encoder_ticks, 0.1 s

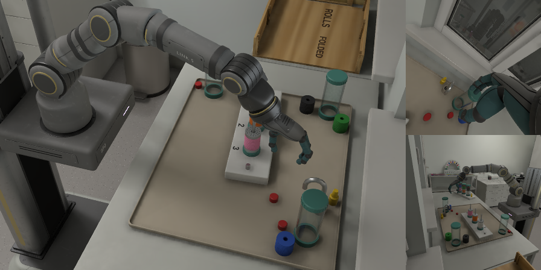R joints 2 39 -18 59 22 47 -10, 657 -104 214, 1 7 -100, 98 -20 -1, 46, tips 13 11 104, 20 69 105, 5 69 105. Torso joints 475. Base. Camera 687 -839 969, -20 68 -70, 96 28 0
2075,2497,1841,2725,2294,2582,1936,46,13,11,104,20,69,105,5,69,105,475,0,0,2048

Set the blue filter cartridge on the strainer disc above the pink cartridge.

2120,2633,1787,2495,2257,2669,2032,47,13,10,104,20,70,105,5,69,105,475,0,0,2048
